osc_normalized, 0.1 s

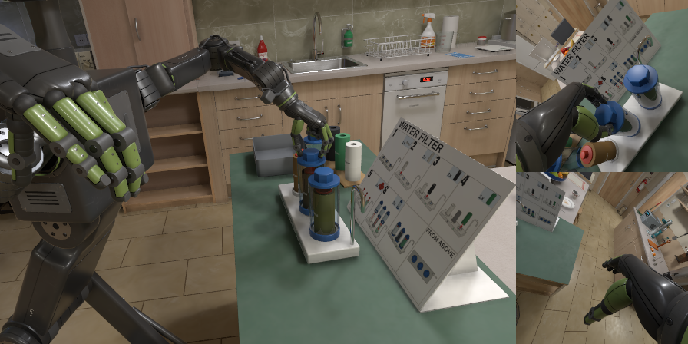R 309 -383 462, 0 0 -100, 100 0 0, 96, tips 15 -12 123, 21 106 124, 4 106 125, -13 107 122, -28 104 102. L 474 270 215, 0 -1 -100, -100 5 0, 39, tips 16 -19 124, 25 -73 125, 6 -74 125, -10 -43 56, -22 -42 51. Base. Camera 543 -652 595, -21 88 -42, 98 19 -9

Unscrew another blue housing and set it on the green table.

[0.000, 0.000, 0.000, 0.000, 0.000, 0.000, -1.00, 0.000, 0.000, 0.000, 0.000, 0.000, 0.000, 0.000, 0.000, 0.000, 0.000, 0.000, 0.000, 0.000, 0.000, 0.000, 0.000, 0.000, 0.000, -0.002, 0.004, 0.311, 0.49, 0.000, 0.000, 0.000, 0.000, 0.000, 0.000, 0.000, 0.000, 0.000, 0.000, 0.000, 0.000, 0.000, 0.000, 0.000, 0.000, 0.000, 0.000]
